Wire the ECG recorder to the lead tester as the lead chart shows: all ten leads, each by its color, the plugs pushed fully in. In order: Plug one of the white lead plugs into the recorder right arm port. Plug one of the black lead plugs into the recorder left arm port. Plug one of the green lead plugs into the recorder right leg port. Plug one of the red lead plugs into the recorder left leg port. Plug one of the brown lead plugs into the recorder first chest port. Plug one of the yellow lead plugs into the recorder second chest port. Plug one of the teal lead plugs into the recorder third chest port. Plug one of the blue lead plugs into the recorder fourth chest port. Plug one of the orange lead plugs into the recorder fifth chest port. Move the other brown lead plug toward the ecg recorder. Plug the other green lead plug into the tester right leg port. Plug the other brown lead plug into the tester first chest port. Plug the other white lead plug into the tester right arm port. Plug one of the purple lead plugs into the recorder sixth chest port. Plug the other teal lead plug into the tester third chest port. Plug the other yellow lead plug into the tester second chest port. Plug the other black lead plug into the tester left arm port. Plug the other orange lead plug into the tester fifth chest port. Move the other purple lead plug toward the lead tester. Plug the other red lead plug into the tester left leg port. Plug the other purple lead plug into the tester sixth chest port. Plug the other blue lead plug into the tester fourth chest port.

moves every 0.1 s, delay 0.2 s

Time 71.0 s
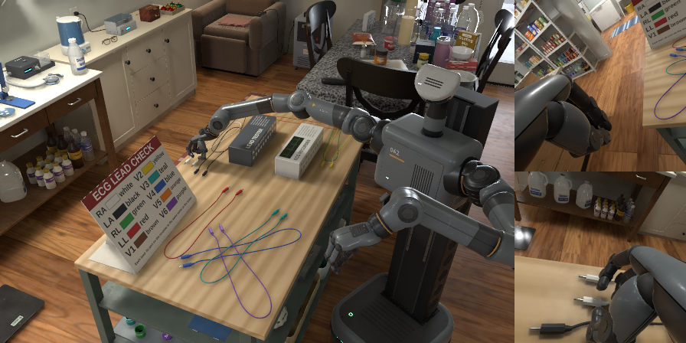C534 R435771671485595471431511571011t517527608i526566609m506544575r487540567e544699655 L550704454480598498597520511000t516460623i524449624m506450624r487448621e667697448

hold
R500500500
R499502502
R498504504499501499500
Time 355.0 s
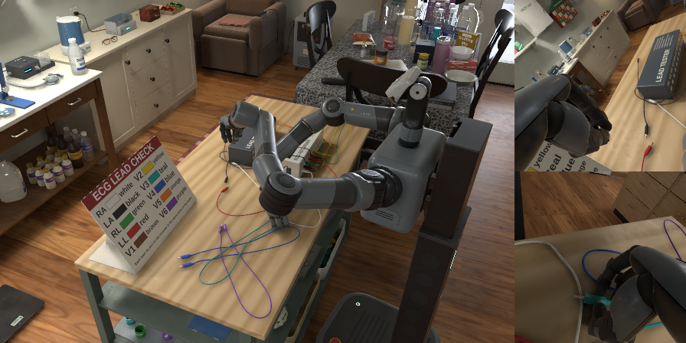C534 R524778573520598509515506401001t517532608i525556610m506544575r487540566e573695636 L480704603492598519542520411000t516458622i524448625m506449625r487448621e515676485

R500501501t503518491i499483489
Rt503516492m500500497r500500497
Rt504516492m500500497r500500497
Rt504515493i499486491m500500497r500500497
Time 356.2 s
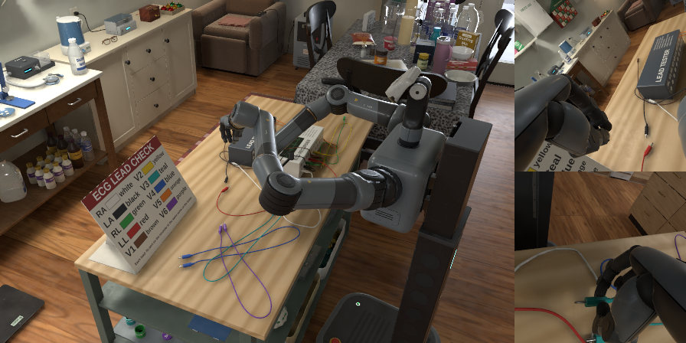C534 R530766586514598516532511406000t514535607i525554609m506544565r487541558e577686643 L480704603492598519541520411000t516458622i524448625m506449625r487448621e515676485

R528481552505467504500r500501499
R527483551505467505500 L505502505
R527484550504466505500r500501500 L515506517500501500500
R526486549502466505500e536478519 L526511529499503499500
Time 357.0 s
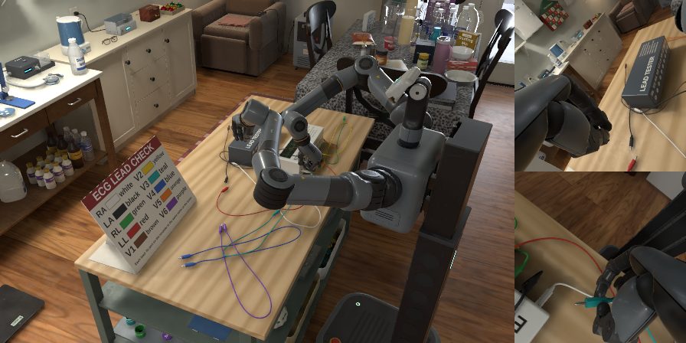C534 R551752627477595522590529468000t514535607i524553609m506545563r486543556e604666662 L490708614493598517538519409000t516458622i524448625m506449625r487448621e512678494

R524491548499470505500 L541522547497511499500e496507549
R523492546498472504500 L541523547496512499500e500508552
R521493544498474503500 L540524548496512499500e505507555
R520496543497475503500 L540525548496511500500
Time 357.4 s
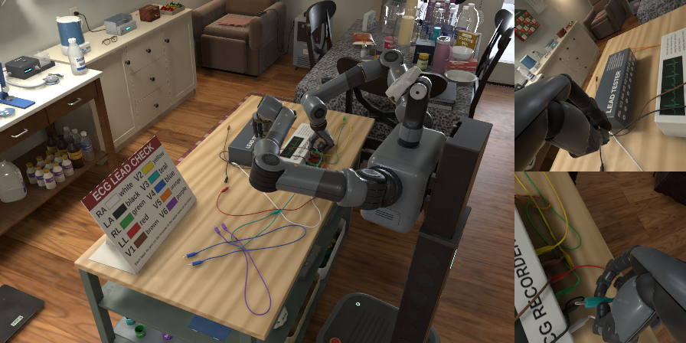C534 R562747650460592503591539516000t514535607i525553609m506545563r486543557e629663670 L510719638498599511522511403000t516458622i524448625m506449625r487448621e508680516

R520498542497477503500 L538527547496511500500
R520500542497479502500t506515493i499485490 L537529546497510500500
R520504541497481502500t506515492i499485489 L535532544497509500500i500502499
R517511536498482502500i499485490 L529533539498508500500e525515545
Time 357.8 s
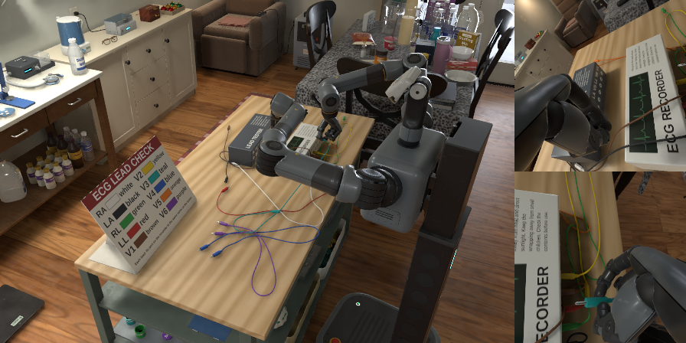C534 R571745668458589483577545545000t514535607i525553609m506545563r486543557e652667671 L527731659500600503505503400000t516458622i524448625m506449625r487448621e512684540

R513520527498486501500t505511495i499489493r500500499 L520531530499506500500
R508520517499490500500t505508496i500491494 L512523519500503500500
R503510507t505510495i499490493 L504511508
Rt504510496i499490494 L499502501
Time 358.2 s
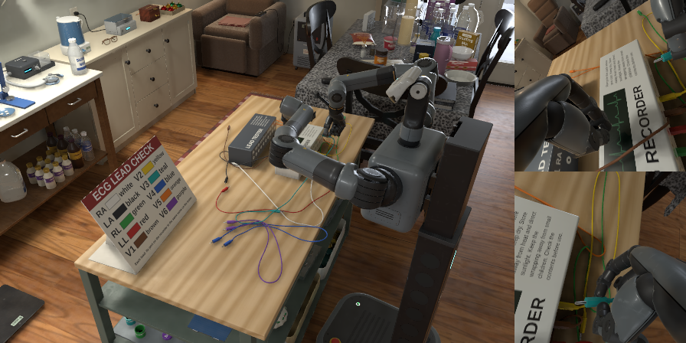C534 R578751682461587470563549560000t514535607i525554609m506545563r486543556e663671669 L539745674500600499495499400000t516458622i524448625m506449625r487448621e522691559

R500499498t503508497i499492495
Rr500500501
hold
hold
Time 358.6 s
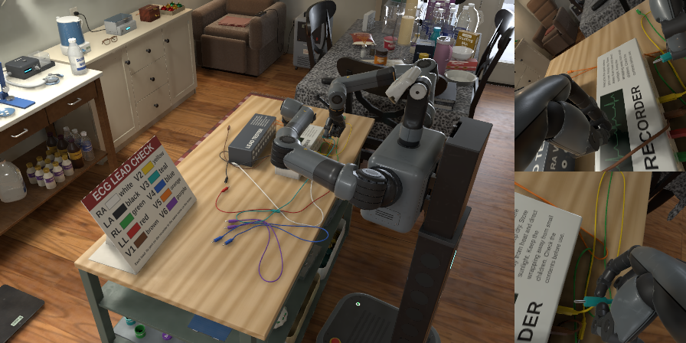C534 R578753683462587469562549562000t515534608i525554610m506545563r486543556e664672669 L539746675500600500495500400000t516458622i524448625m506449625r487448621e524693562

L500500500
hold
R500500500
R502507499498502498500
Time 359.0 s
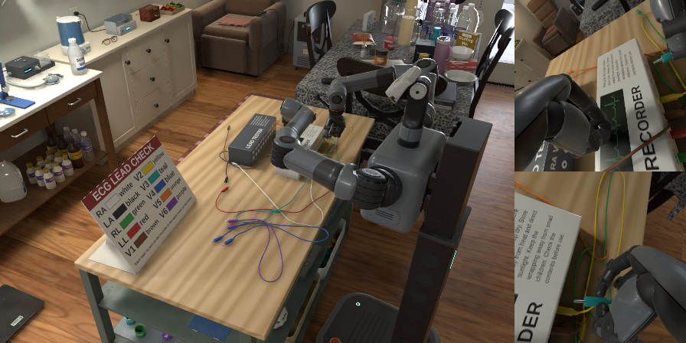C534 R578753683462587469562549562000t515534608i525554610m506545563r486543557e664672669 L539746675500600500495500400000t516458622i524448625m506449625r487448621e524693561

R505516497496505496500
R506520497495506495500
R507521497495506494500
R507520497496506494500
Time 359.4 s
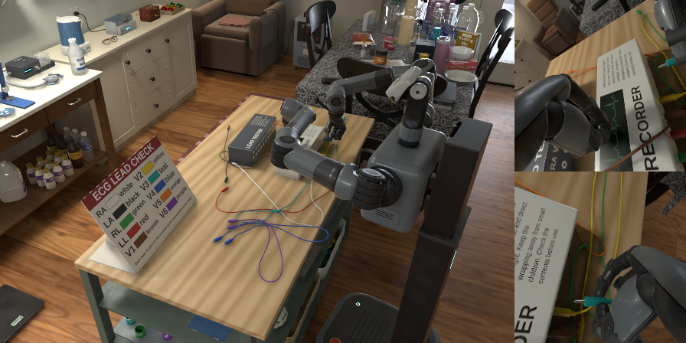C534 R579757682464587468566548557000t515534608i525554610m506545563r486543557e662672670 L539746675500600500495500400000t516458622i524448625m506449625r487448621e524693562

R507519497496506494500e486501504
R504512498497504496500e491499502
R501504499 Li500501500
hold
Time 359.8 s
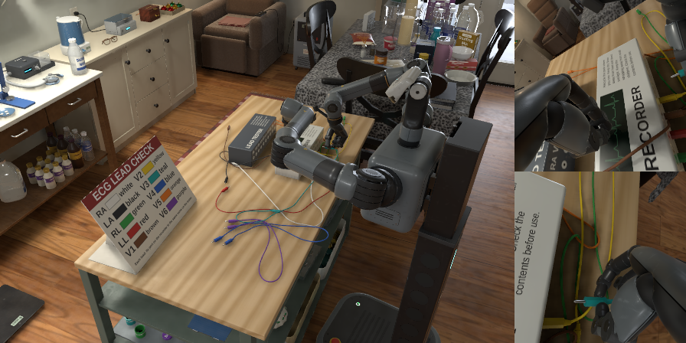C534 R582765681468588465575546548000t515534608i525554610m506545563r486543557e656673672 L539746675500600500495500400000t516458622i524448625m506449625r487448621e524693562

hold
hold
Li500502499
R497501501 L499502500
R492505504 L499506501499501499500
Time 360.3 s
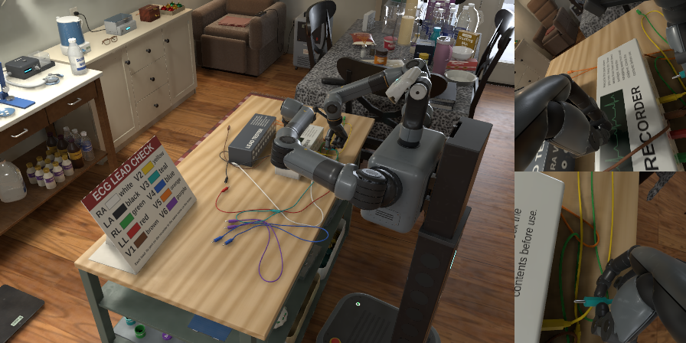C534 R582766681469588465576545547000t515534608i525554610m506545563r486543557e656673672 L539746675500600500495500400000t516458622i524448625m506449625r487448621e524693562

R489508505501500501500 L499510501
R488507506 L499511501
R490504505 L499511500
R492502503 L500509499
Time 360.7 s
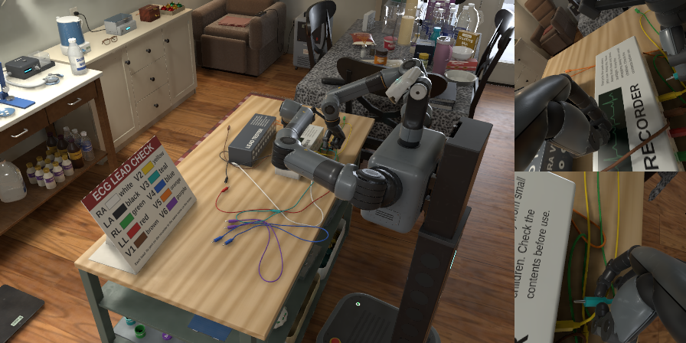C534 R579768682469588465575546547000t515534608i525554610m506545563r486543557e652674673 L539749675501600499494499400000t516458622i524448625m506449625r487448621e524694562

R494501502 L500508498
R496500502 L500508498
R496500502 L500509498
R496500502
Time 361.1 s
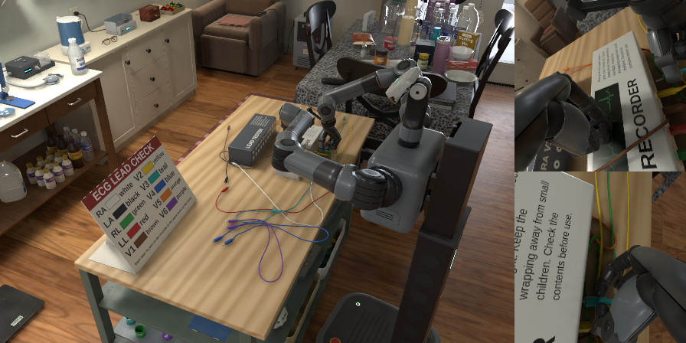C534 R576769684468588465575546547000t515534608i525554610m506545563r486543557e648674674 L539752675501600500494500400000t516458622i524448625m506449625r487448621e524696562

R496501502
Rt503509496i499491494
Rt503511495i499490493 Li500501500
Rt504512494i499488492 Lt500499500
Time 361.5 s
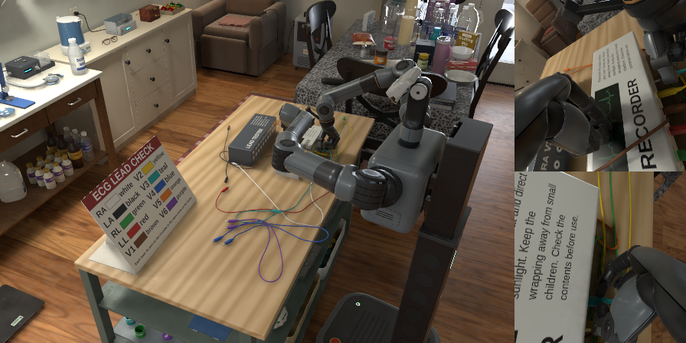C534 R574769684468588465575546547000t515534608i525554610m506545563r486543557e647674674 L539752675501600500494500400000t516459622i524448625m506449624r487448621e524696562

Rt504514493i499487491
R499500501t505516492i499485489
R503500499500500501500i499484489 Lt501498499
R506499497t505516492
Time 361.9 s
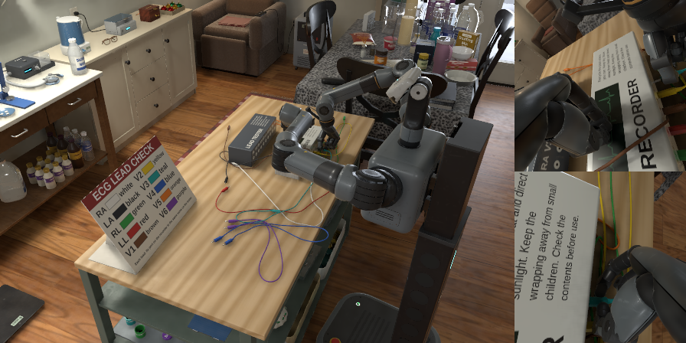C534 R574770685468588466575546547000t514535607i525554609m506545563r486543557e647674674 L539752675501600500494500400000t515459623i524449625m506449624r487448621e524696562

R509498496t505513494i499487491
R512496495t504508496i499491494r500500499
R516492493t504507497i499492495
R514491494
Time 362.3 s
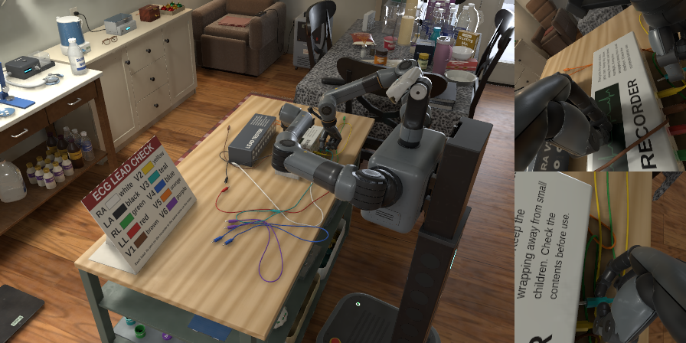C534 R577769683467588466575546548000t514535607i524553609m506545563r486543557e650674674 L539752675501600500494500400000t515459622i524449625m506449624r487448621e524696562

R507495497t504509496
Rt504508497
R499501501500500499500r500500501
hold
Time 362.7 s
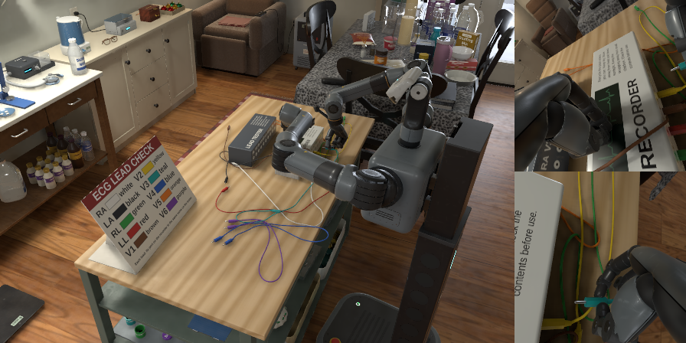C534 R582766681467588466575547547000t514534607i524553610m506545563r486543556e657674672 L539752675501600500494500400000t516459622i524449625m506449624r487448621e524696562

hold
hold
R495505503
R489509506
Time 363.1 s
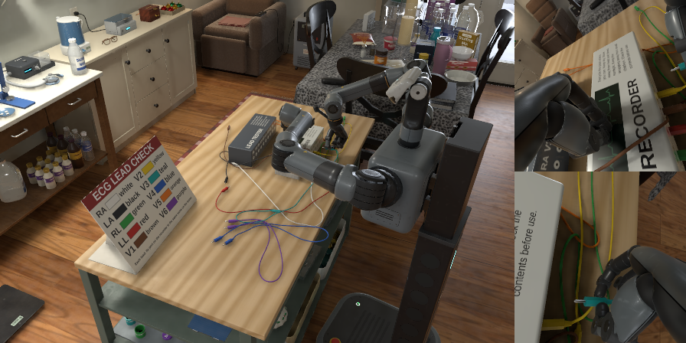C534 R582766681468588466575546548000t515534608i524553610m506545563r486543556e656674672 L539752675501600500494500400000t516459622i524449625m506449624r487448621e524696562

R487508506500500501500
R489506505
R492504505t502509496e490498501
R493502504
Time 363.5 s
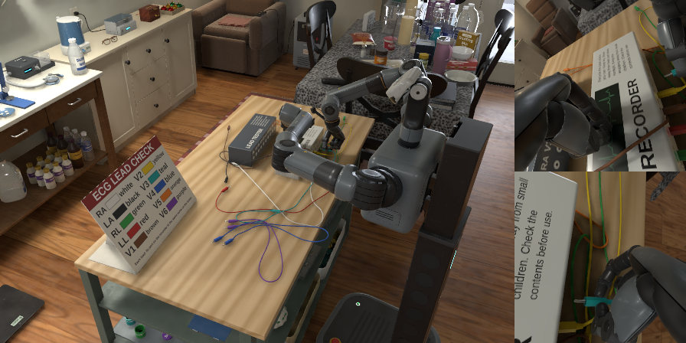C534 R579769683467588466575546547000t515534608i524554610m506545563r486543557e652674673 L539752676501600500494500400000t515459622i524449625m506449624r487448621e524696562

R494500503t503509496
R496501502
R496501502
R495500503
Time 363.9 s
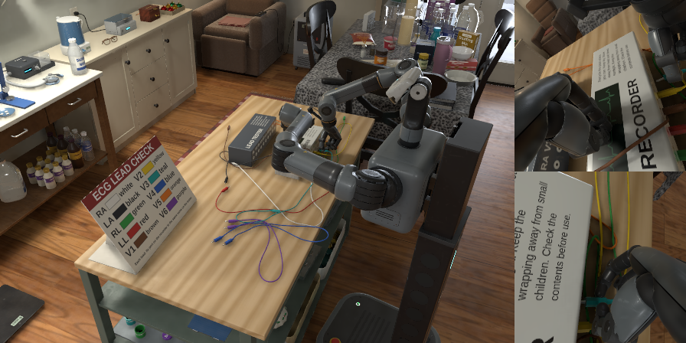C534 R576770684467588466575547547000t515534607i524554610m506545563r486543557e649674674 L539752675501600500494500400000t516459622i524449625m506449624r487448621e524697562

hold
hold
Lt500499500
hold
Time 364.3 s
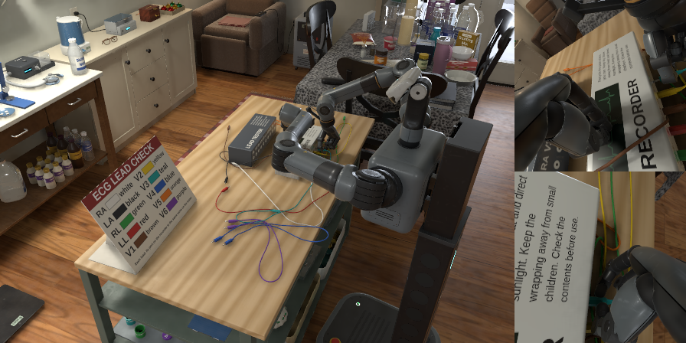C534 R574770685467588466575546547000t515534608i525554610m506545563r486543557e647674674 L539752675501600500494500400000t516459622i524449625m506449624r487448621e524697562

hold
R497501501 L500511498
R496501502 L500513497
R495500503 L500514497
R494500503t503511495i499490493 L500516497t502488495i499506497m500504498
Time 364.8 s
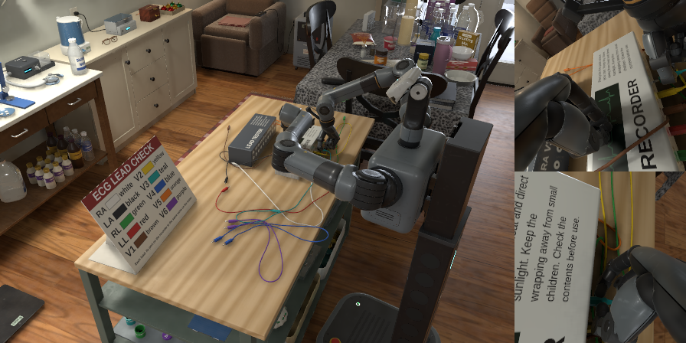C534 R574770685467588466575546547000t515534608i525554610m506545563r486543557e647674674 L539752676501600501494501400000t515460622i524449625m506450624r487448621e524697562

Rt503513494i499488492 Lt504478490i499512494m500507497
Rt504514493i499486490 Lt505473487i499515492m500508496
Rt505515492i499485489 Li499516493
Rt506517491i499483487 Lt505476489
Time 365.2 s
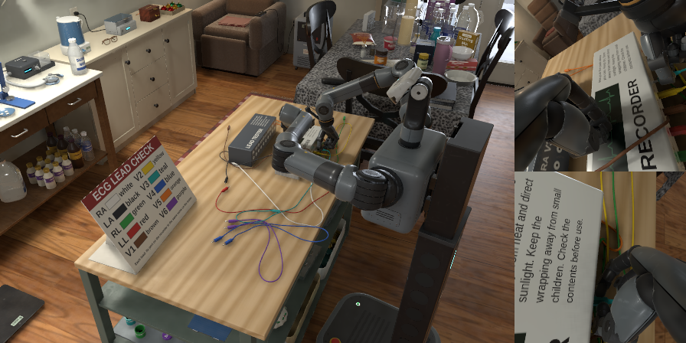C534 R573770686467588466575546547000t514535607i525554610m506545563r486543557e646674674 L539752676501600501494501400000t515456621i524449624m506450624r487448621e524697562

Rt504513494i499487491 Lt505476489i499516493
R499501501t501504498i499495497 Li499516492
R502501500t500499500i500501500
R503501499t500498500 Lt505477488
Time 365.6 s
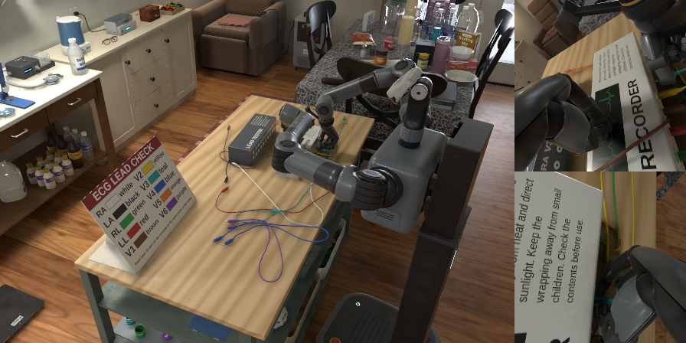C534 R573770685467588466575546547000t514535607i525554610m506545563r486543557e646674674 L539752676501600501494501400000t515455622i524449625m506450624r487448621e524697562

R502501499501499501500t500498500i500502500 Lt503484492i499511495m500505498
R500501501503498503500t500498500i500502500 Lt502492496i499507497m500502499
R498502502504497506500t501495500i501507499m500500502r500499502 Lt501500499i500502499m500500501
R497502502505496508500t502494500i501508499m500499506r500499505 Lt501503500i500500501m500499501
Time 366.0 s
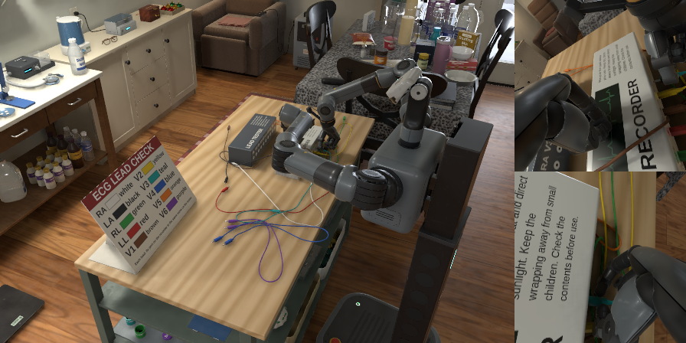C534 R574770685466588467573547549001t514533607i525556610m506545563r486543557e647674674 L539752676501600501494501400000t515455622i524449624m506449624r487448621e524697562

R498502502506496508500t503497500m500500506r500499505 Lt500502500
R498502502506497508500m500500506r500499505 Li500499500m500498501
R497502502505497508500m500500506r500499505
R498501501503498505500r500499504 Lt501494498i500501499m500501500
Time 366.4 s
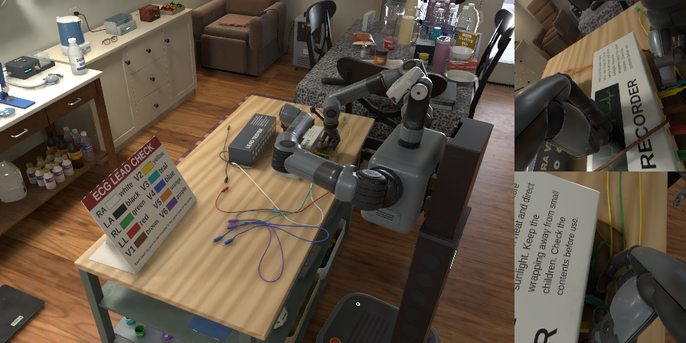C534 R573770685457586472565551557010t516528607i525564609m506544569r487542561e653674673 L539752675501600501494501400000t515459622i524450625m506449624r487448621e524697562

R499501501r500499503 Lt503483494i499507496m500504499
Rm500500502 Lt505474488i499514493m500507497
Lt505473488i499513493m500508497
Li499512493
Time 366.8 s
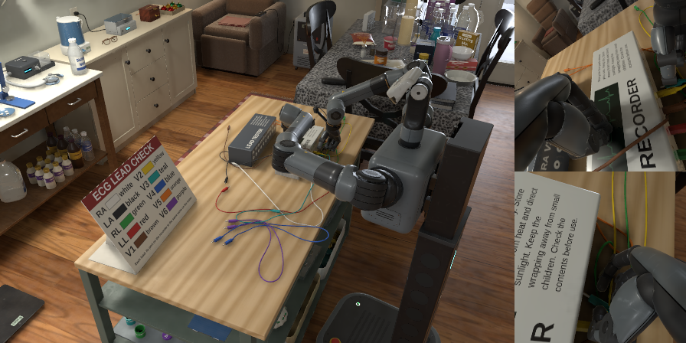C534 R573770686452584475560552560009t517528607i526564609m506544574r487540566e656674672 L539752675500600501494501400000t515459622i524452624m506449624r487448621e524697562

hold
hold
Lt506475489i499514493
R498502502 Li499514493m500508496
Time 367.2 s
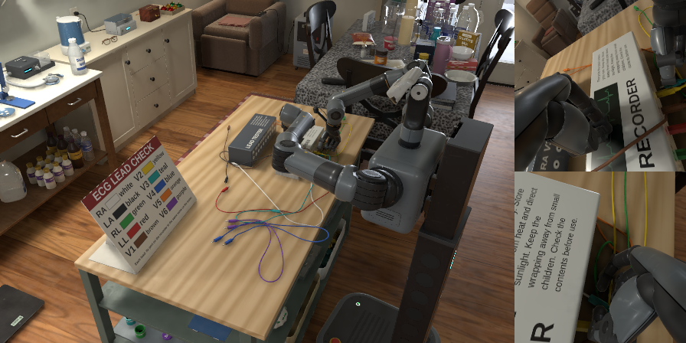C534 R573770686453584475560552560009t517528607i526564609m506544575r487540567e656674672 L539752675501600501494501400000t514456621i524451624m506450624r487448621e524697562

R498503503
Lt506476488
hold
hold
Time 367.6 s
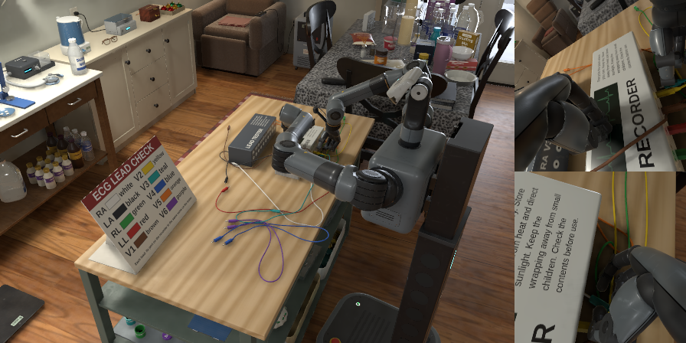C534 R573770686453584475560552560009t517528607i526564609m506544575r487540567e656674673 L539752675501600501494501400000t514455622i524451624m506449624r487448621e524697562

Rt501505500i500495500
hold
Ri499495500
Ri500495500
Rt500501500i500495500
Rt500502500i500495500
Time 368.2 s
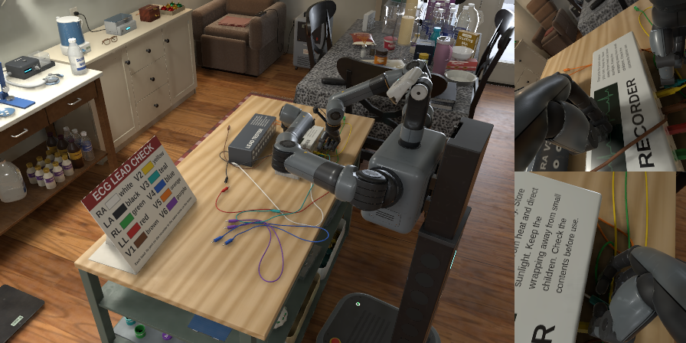C534 R573770686453584475560552560003t517533607i525559609m506544575r487540567e656674673 L539752675501600501494501400000t514455622i524451624m506449624r487448621e524697562

Rt500503500i500495500
Rt500504500i500495500
Rt500504500
Rt500504500
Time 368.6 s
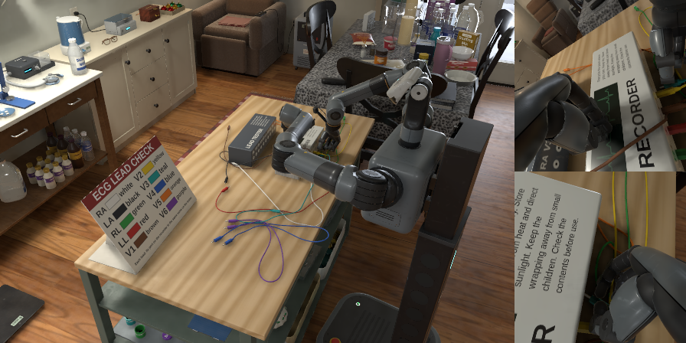C534 R573770686453584475560552560000t518535607i525553609m506544575r487540567e656674673 L539752675501600501494501400000t514455622i524451624m506449624r487448621e524697562

Rt500504500 Lt506477489
Rt500504500
Rt500501499i500498498m500500499
Rt500502498i500497498m500500497r500500498
Rr500500497
Rm500500497r500500497
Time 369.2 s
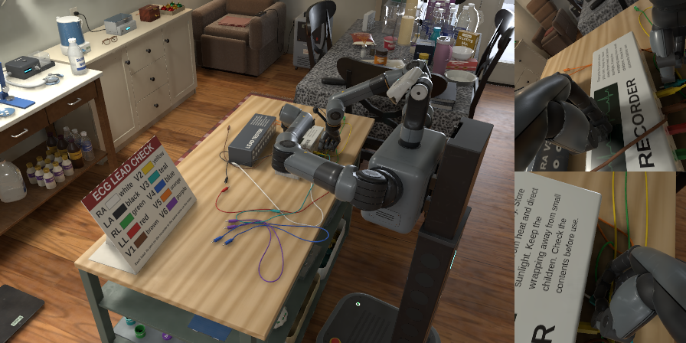C534 R573770686453584475560552560000t517539608i524551609m506544575r487540567e656674673 L539752675501600501494501400000t514455622i524451624m506449624r487448621e524697562

Rm500500497r500500497
Rm500500497r500501498
Rr500501498
hold
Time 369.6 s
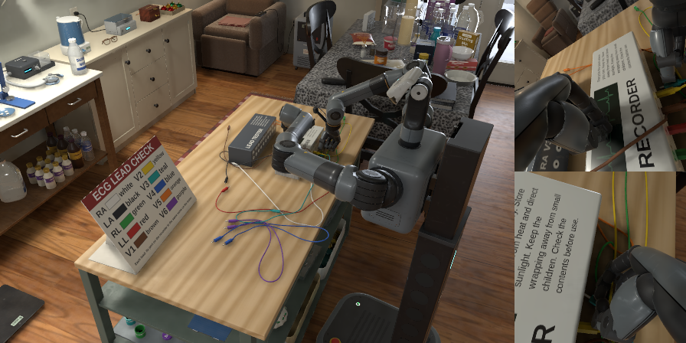C534 R573770686453584475560552560000t517539607i524550609m506544571r487540563e656674673 L539752675501600501494501400000t514455622i524451624m506449624r487448621e524697562

hold
hold
R501499500501497499500t501501500i500499499
R503496499502495499500t500497500i500504500m500500502r500499502
R503495499501494499500t500493501i501510500m500500505r500499505
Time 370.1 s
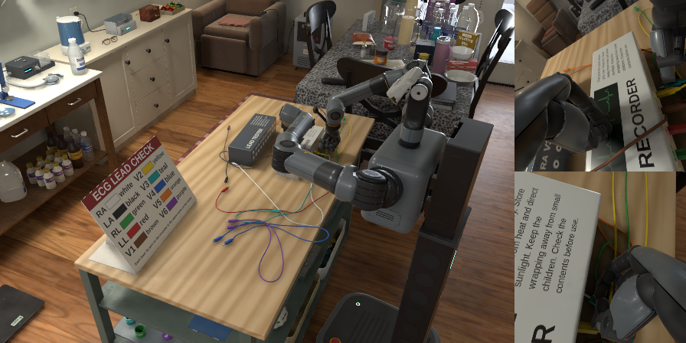C534 R573770686453584474560552561000t517539607i524550609m506544569r487541561e656674673 L539752675501600501494501400000t514455622i524451624m506449624r487448621e524697562

R503496499501494499500t500492501i501511500m500500505r500499505
R503496498502494499500t500494500 Li499514493
R504496498501494499500
R502498500
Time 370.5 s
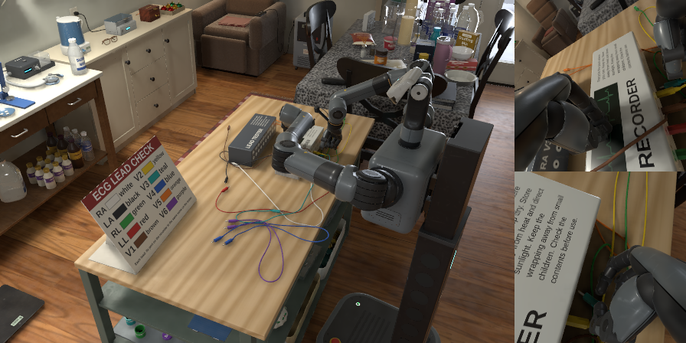C534 R575768685456586473555549567003t517533608i525560609m506544574r487540566e659674672 L539752675501600501494501400000t514455622i524451624m506449624r487448621e524697562

R500500501500499499500
hold
hold
R499507501
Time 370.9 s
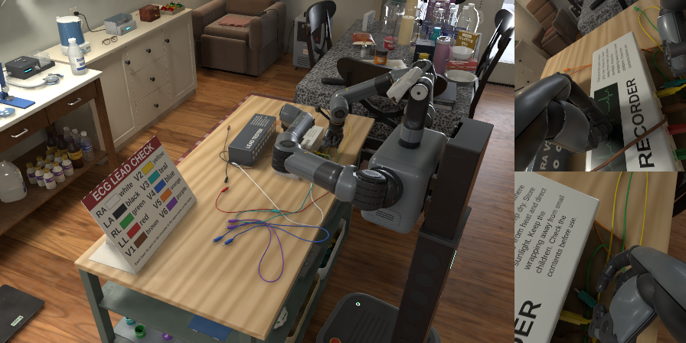C534 R576766684458586472552548570006t517531607i525562609m506544574r487540566e661674671 L539752675501600501494501400000t514455622i524451624m506449624r487448621e524697562

R499512499
R499512498
R498511498
R498509499
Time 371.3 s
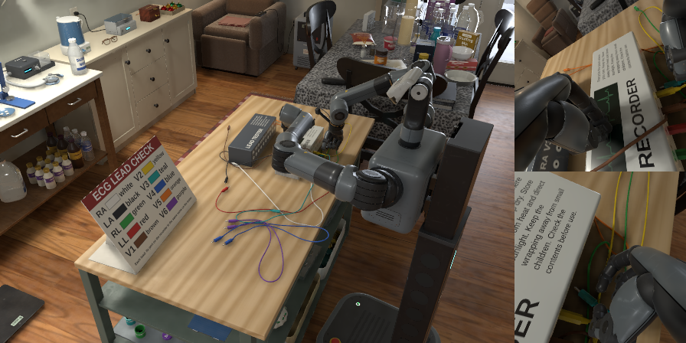C534 R576769683458586472553548570006t517531607i525562609m506544574r487540566e660674671 L539752675501600501494501400000t514455622i524451624m506449624r487448621e524697562

R498508499
R498507499
R498506500
hold
